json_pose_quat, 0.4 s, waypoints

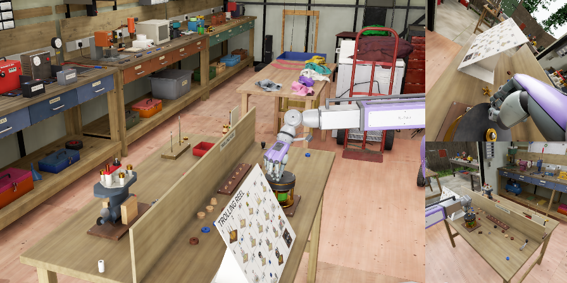R 659 254 145, -1 0 -100, 36 93 -1, 10, tips 15 36 121, 23 61 123, 6 60 122, -8 31 75, -17 31 67. Base. Camera 333 1837 907, 33 -87 -36, -94 -35 0
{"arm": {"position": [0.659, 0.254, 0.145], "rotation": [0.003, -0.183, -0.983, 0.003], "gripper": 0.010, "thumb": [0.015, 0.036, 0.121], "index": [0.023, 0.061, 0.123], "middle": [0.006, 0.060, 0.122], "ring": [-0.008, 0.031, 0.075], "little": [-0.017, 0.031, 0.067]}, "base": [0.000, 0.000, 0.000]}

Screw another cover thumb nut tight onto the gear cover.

{"arm": {"position": [0.659, 0.254, 0.146], "rotation": [0.000, -0.598, -0.802, 0.000], "gripper": 0.000, "thumb": [0.017, 0.048, 0.117], "index": [0.023, 0.053, 0.120], "middle": [0.006, 0.056, 0.120], "ring": [-0.008, 0.029, 0.070], "little": [-0.016, 0.030, 0.061]}}
